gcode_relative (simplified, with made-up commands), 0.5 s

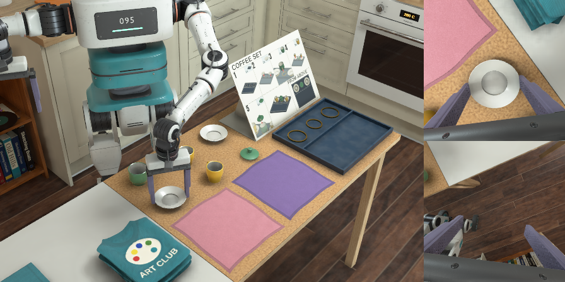R 353 -380 1074, 0 0 -100, 0 -100 0, 128. L 558 40 806, 0 0 -100, 0 -100 0, 99. Base. Camera 1737 -157 1931, -77 22 -61, 27 96 1

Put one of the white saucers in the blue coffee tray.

T2 G91 G1 X-4.9 Y12.6 Z59.3 A0.0 B0.0 C0.0 S89.1
